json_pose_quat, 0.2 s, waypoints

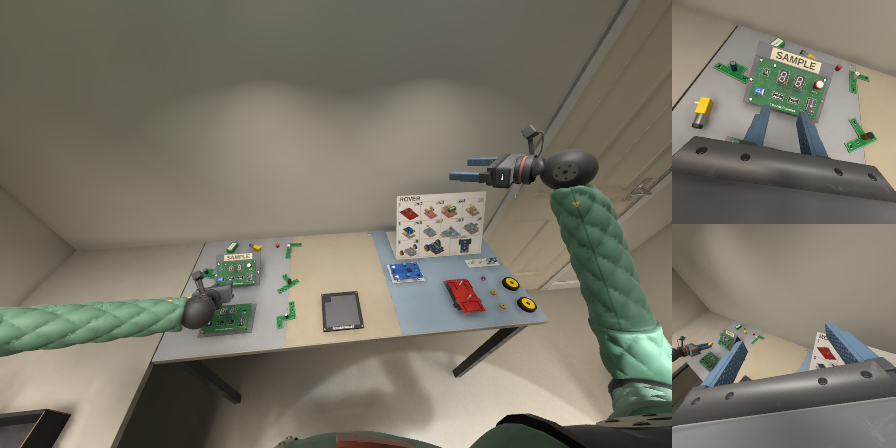R 676 -433 532, 74 58 -34, 61 -79 -1, 110. L 650 351 119, 80 6 -59, 7 -100 0, 38. Base. Camera 144 -10 840, 74 -8 -67, -11 -99 0
{"right": {"position": [0.676, -0.433, 0.532], "rotation": [0.190, -0.777, -0.263, -0.540], "gripper": 0.110}, "left": {"position": [0.650, 0.351, 0.119], "rotation": [0.015, -0.891, -0.032, -0.452], "gripper": 0.038}, "base": [0.000, 0.000, 0.000]}

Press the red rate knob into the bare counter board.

{"right": {"position": [0.674, -0.432, 0.533], "rotation": [0.190, -0.776, -0.263, -0.541]}, "left": {"position": [0.698, 0.325, 0.129], "rotation": [0.017, -0.890, -0.035, -0.454]}, "base": [0.000, -0.001, -0.001]}
